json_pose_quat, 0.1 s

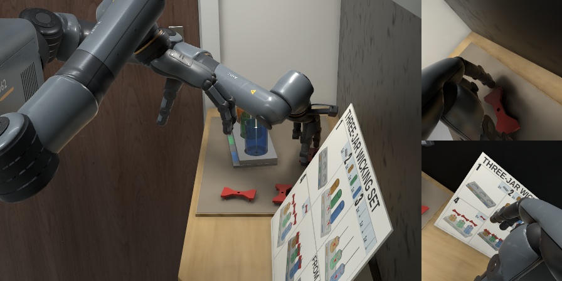R 480 -74 284, 0 0 -100, 100 0 0, 96, tips 17 -13 122, 29 106 123, 6 107 125, -18 107 121. L 680 313 32, 0 0 -100, -19 -98 0, 53, tips 17 1 124, 28 -93 125, 6 -44 75, -13 -40 67. Base. Camera 664 -1103 753, -14 89 -44, 99 13 -4
{"right": {"position": [0.480, -0.074, 0.284], "rotation": [0.000, -0.707, -0.707, 0.000], "gripper": 0.096, "thumb": [0.017, -0.013, 0.122], "index": [0.029, 0.106, 0.123], "middle": [0.006, 0.107, 0.125], "ring": [-0.018, 0.107, 0.121]}, "left": {"position": [0.680, 0.313, 0.032], "rotation": [0.001, -0.995, 0.097, -0.001], "gripper": 0.053, "thumb": [0.017, 0.001, 0.124], "index": [0.028, -0.093, 0.125], "middle": [0.006, -0.044, 0.075], "ring": [-0.013, -0.040, 0.067]}, "base": [0.000, 0.000, 0.000]}

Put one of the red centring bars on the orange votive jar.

{"right": {"position": [0.479, -0.074, 0.284]}, "left": {"position": [0.679, 0.314, 0.026], "thumb": [0.017, 0.000, 0.124], "index": [0.028, -0.094, 0.125]}}
